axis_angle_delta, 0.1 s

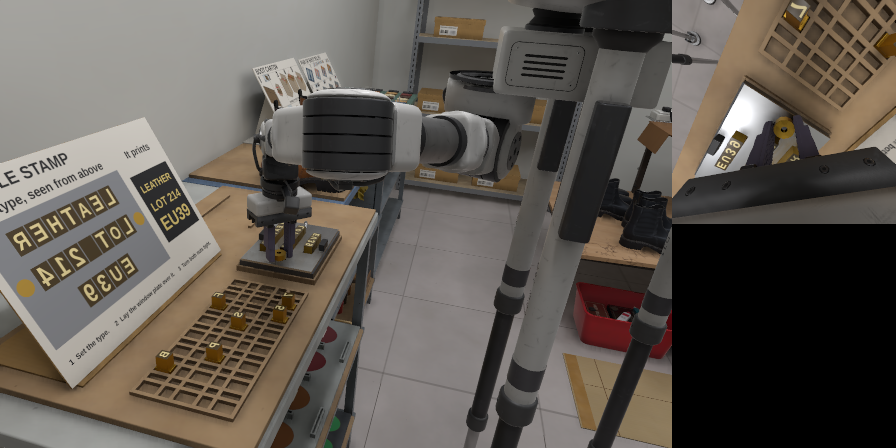R 571 33 57, -1 0 -100, 66 75 0, 27. Base. Camera 264 805 502, 23 -88 -42, -96 -28 6

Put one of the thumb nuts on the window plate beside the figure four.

position: 0.0 0.1 -0.1; rotation: 0.00 0.00 -1.00 8.5; gripper: 4.2
base: 0.0 0.0 0.0
